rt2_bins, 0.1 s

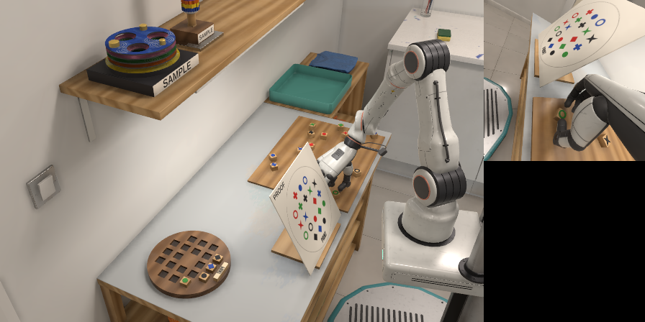R 352 -232 786, 0 0 -100, 74 68 0, 19, tips 24 37 154, 24 94 156, 9 62 106, -14 57 94, -30 55 84. Base. Camera 368 1173 1971, 18 -78 -60, -98 -22 -2

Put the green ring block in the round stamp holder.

0 128 128 127 128 128 128 228 128 129 128 129 126 128 128 128 128 128 128 128 128 128 128 128 128 128
